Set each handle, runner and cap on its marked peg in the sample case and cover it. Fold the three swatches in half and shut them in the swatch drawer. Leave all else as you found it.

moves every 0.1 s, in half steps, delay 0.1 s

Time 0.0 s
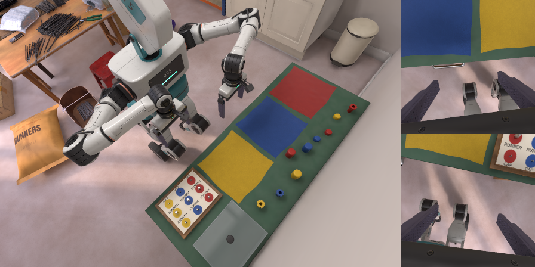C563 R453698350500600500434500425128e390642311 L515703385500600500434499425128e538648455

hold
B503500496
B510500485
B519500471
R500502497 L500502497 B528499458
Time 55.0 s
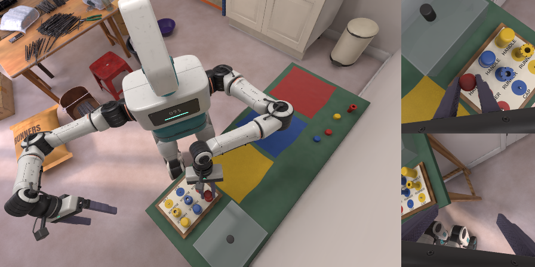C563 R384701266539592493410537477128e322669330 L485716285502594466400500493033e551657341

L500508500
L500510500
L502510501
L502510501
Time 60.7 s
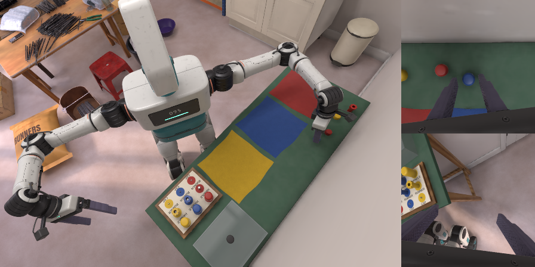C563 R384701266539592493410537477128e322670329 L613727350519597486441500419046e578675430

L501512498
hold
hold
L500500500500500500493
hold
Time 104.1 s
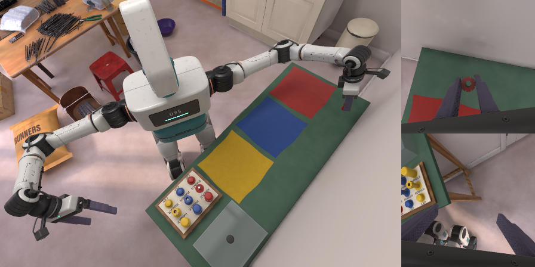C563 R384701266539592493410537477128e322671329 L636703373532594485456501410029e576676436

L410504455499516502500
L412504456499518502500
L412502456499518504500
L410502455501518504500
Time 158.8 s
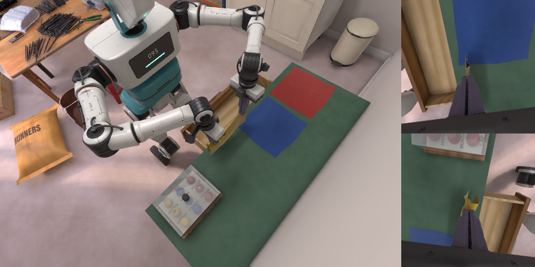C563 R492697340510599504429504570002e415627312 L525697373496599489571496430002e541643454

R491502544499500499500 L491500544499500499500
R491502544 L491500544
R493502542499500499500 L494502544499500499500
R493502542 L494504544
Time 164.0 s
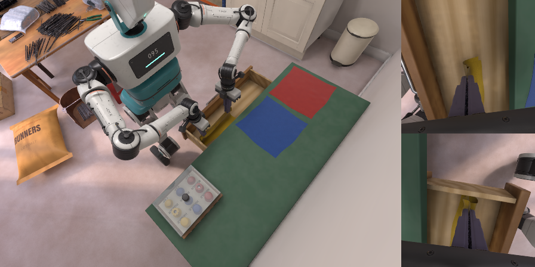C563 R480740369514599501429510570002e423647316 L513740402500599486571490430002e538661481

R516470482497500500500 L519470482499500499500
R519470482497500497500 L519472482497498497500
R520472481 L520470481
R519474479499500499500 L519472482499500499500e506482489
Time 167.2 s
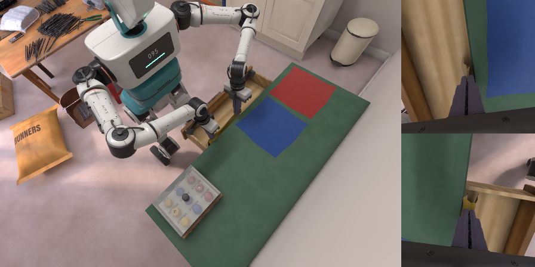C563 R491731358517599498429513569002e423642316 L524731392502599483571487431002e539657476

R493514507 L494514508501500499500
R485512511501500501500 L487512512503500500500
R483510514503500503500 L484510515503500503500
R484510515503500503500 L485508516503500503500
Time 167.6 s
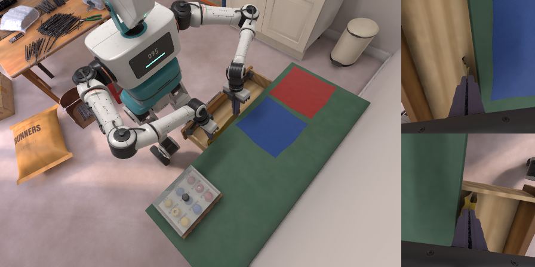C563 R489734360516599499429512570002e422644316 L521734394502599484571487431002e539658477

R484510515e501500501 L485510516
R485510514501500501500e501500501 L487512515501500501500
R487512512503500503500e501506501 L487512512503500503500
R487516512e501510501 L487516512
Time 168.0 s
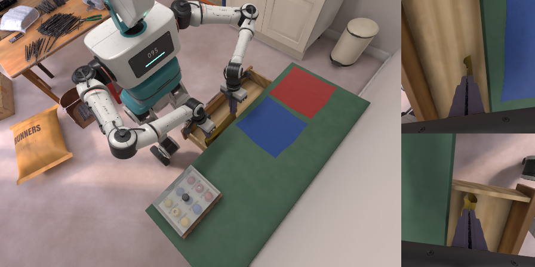C563 R485736364515599501429510570002e423644316 L518736397500599485571490431002e539658478

R487516512501500501500e501510501 L487516512501500501500
R487516512501500501500e501510501 L488516514501500501500
R488516511e501508501 L490516512
R488516511501500501500 L488516511501500501500
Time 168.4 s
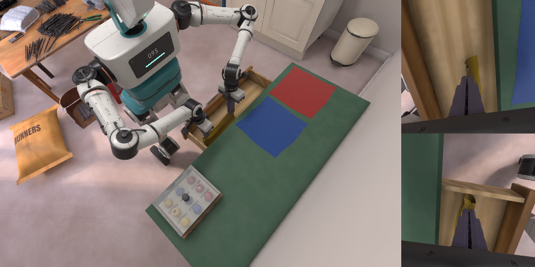C563 R482740366514599502429508570002e423646316 L515740400499599487571491430002e538660480

R488516511503500503500 L488516511503500503500
R488518511 L490516512
R488518511 L490516512
R487516512500500503500 L487516512503500500500
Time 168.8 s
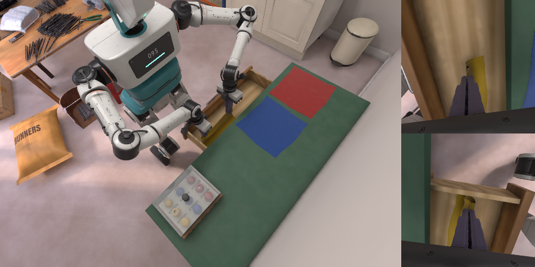C563 R480743369512599503429507570002e423649317 L513743403497599488571493430002e537661481

R487516512 L487516512
R488516511501500501500 L488516511501500501500
R488516511 L490516512
R488516511501500501500 L490516512501500501500
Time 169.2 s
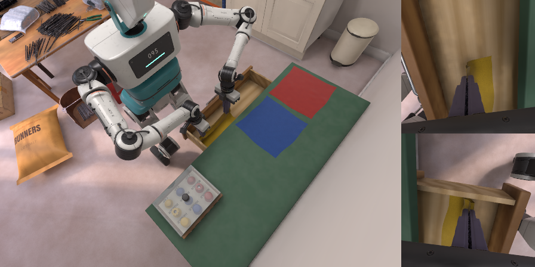C563 R477747372511599504429505570002e423651317 L510747405497599489571495430002e537663481

R487516512503500503500 L488518511503500503500
R487516509 L488518511
R487516509501500501500 L488516511501500501500
R488516511501500501500 L490516512501500501500
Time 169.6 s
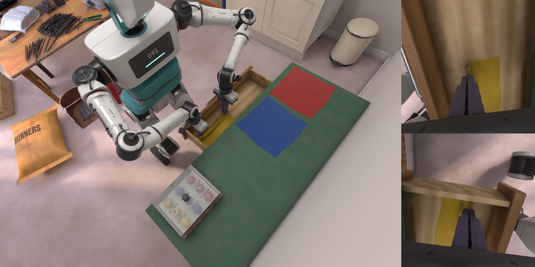C563 R474751374510599505429503570002e423654318 L508751408495599490571497430002e536664482

R490516512501500501500 L488516514
R488516511501500501500 L488516514503500500500
R488516511501500501500 L488516511
R488518511 L488516511501500501500
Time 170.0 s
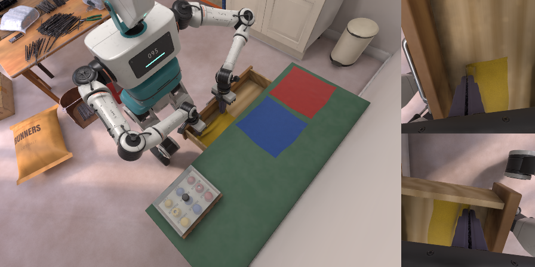C563 R472754377509599507428502570002e424657318 L505754410494599492571498430002e536666483

R488516508500500503500 L490514510
R490510507 L491512508501500501500
R494508505501500501500 L496508507
R496506504 L497506506501500501500
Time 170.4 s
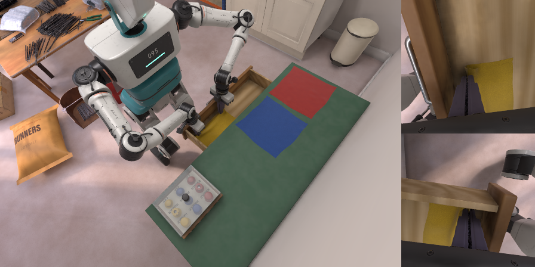C563 R470757379508599507428500570002e424659319 L503757412493599492571499430002e535667483

R497504503
hold
hold
hold
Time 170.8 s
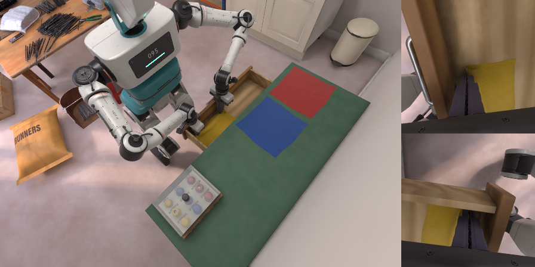C563 R469758379507599508428500570002e424659319 L502758413493599493571500430002e535667483

R500500500500500500511 L500500500500500500511
hold
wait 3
R500498500
hold
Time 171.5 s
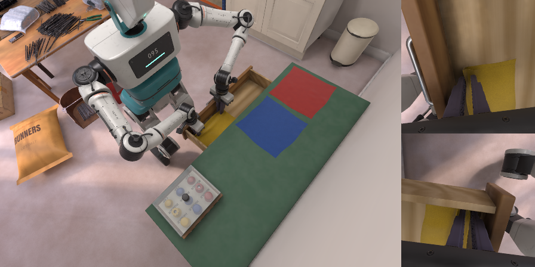C563 R469758379507599508428500570013e424659319 L502758413493599493571500430013e535667483

L500500500
hold
hold
R500488500 L500488500
R500474500 L500474500
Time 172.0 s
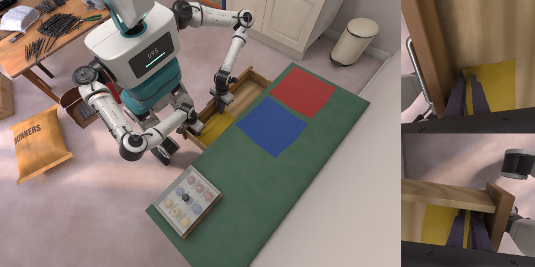C563 R469758379507599508428500570013e424659319 L502758413493599493571500430013e535667483

R501460499 L500460500
R501448499e502464493 L501448499
R504440496e499458490 L504438496
R509434492e497458491 L509434492
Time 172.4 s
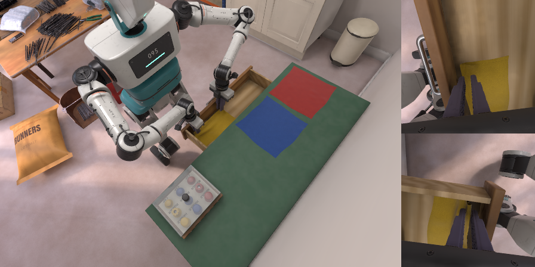C563 R470746379508599507428500570013e423651317 L503746412493599492571500430013e536662485

R513434488e493460490 L513434488
R518436484e492462491 L516436482
R520438481e495462494 L521438478
R523438478 L522438477
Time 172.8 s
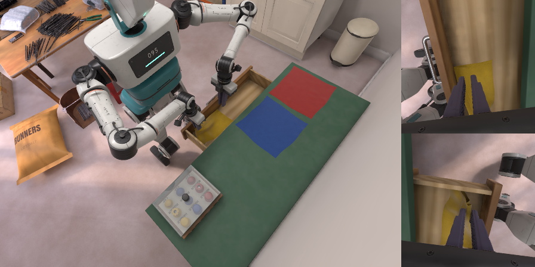C563 R474731375508599508428500570013e422642315 L506731409493599492571500430013e538656484

R523438478 L522438479
R522436477 L522436479
R521438478 L523438478e508470482
R523438478 L522440477
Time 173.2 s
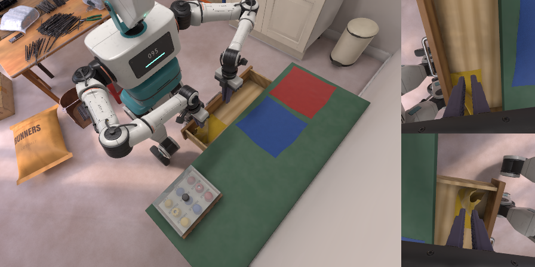C563 R478717370507599508428500570013e420635314 L511717404493599492571500430013e540651480

R523438478 L522440477
R522440479 L522440479
R519448482 L519446482
R515456486 L516456485
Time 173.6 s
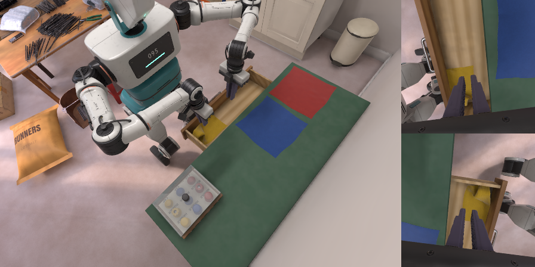C563 R483704366507599508428500570013e419629315 L516704399492599492571500430013e541646476

R512468489 L512468489
R509478492 L506478492
R504488496 L504488496
hold
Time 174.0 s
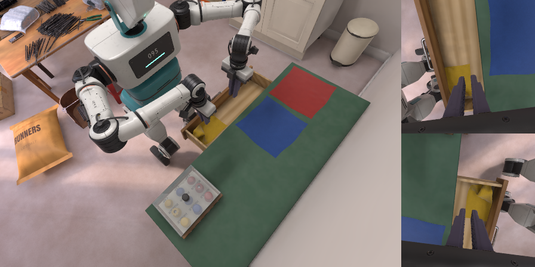C563 R485698364507599508428500570013e419627315 L518698398492599493571500430013e541644474

hold
hold
R497502497 L497504500501504499527
R496502496 L494508500501512499500
R493500493 L492510500500520500500
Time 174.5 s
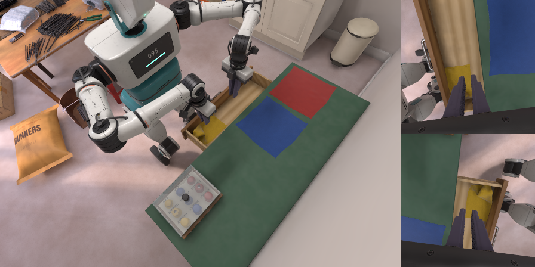C563 R485698364507599507428500570013e419627315 L518699398493600493570500428016e541644474

R492500491 L492512500499524499500
R490500490 L490516501500528497500
R489500488 L487518501500532497500
R489500488 L487518501500532497500
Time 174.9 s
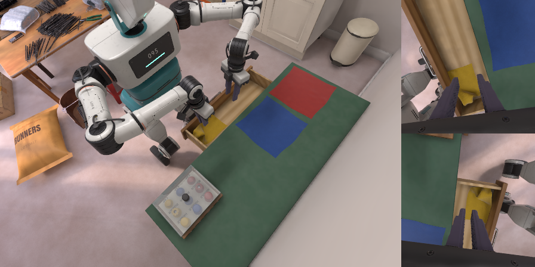C563 R483698361507599508428500570013e416627313 L515702398493600495551499414040e541646472

R489500488 L487518501500532497500
R489500488 L489518500501532499500
R489500488 L489518500501532499500
R489500488 L487518501500532497500
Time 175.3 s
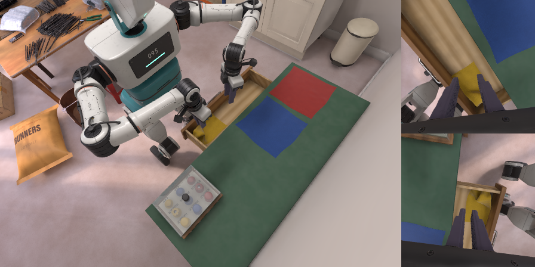C563 R480698359508599508428500570013e414627312 L513706398494600497531499405040e541647471

R490500490 L487516501499532499500
R490500490 L487516501500532497500
R489500488 L487518501500532497500
R489500488 L487518501500532497500e500500492
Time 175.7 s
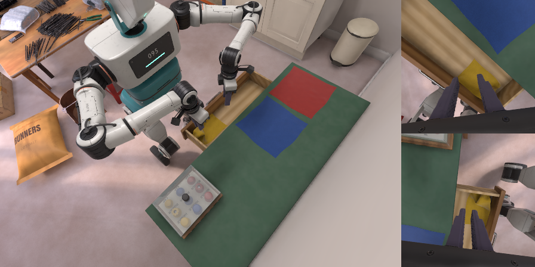C563 R478698356507599508428500570013e410628310 L509710398495600498503498400040e541650468

R488500490 L489518500500532497500
R488500490e485492495 L489518500501532499500
R489500488 L487518501500532500500
R489500488 L490518501499532499500
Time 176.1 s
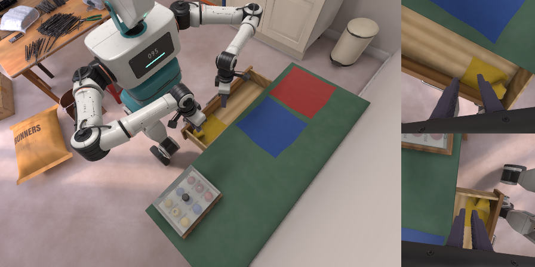C563 R475698354507599507428500570013e406627309 L507714398496600499478498402040e541650466

R490500490 L490518501500532497500
R490500490 L489518500500532497500
R489500488 L489518500500532497500
R489500488 L490518501500532497500
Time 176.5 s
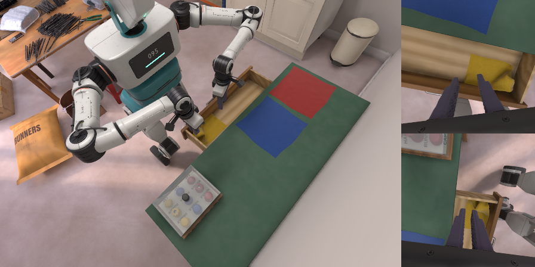C563 R473698351507599508428500570013e403627308 L504719398498600500454499411040e541652464

R489500488 L492518500500532497500
R489500488 L490520498501532499500
R488500490 L490524498501530499500
R488500490 L484544498499520499500
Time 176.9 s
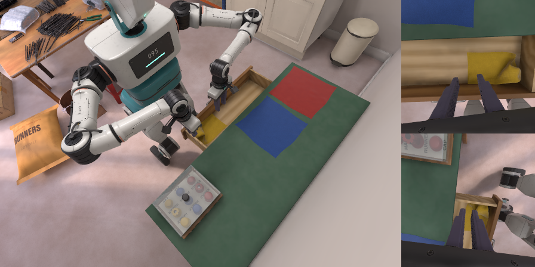C563 R471698349507599508428500570013e401628307 L502723398500600501436500423040e540654463

R489500488 L479566495499512499500
R489500488 L476582492
R489500488 L478588491
R490500490 L482584492
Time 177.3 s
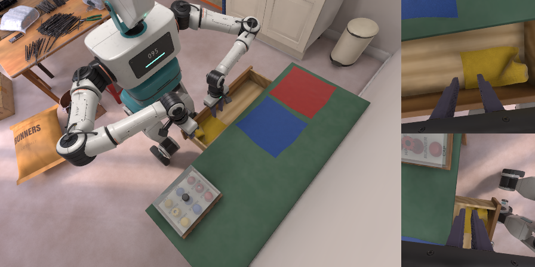C563 R468698346507599508428500570013e396628306 L497741396500600501430501429040e538663458

R493500493 L486574494
R493500493 L489560494
R495500494 L489548494
R496500496 L492536497
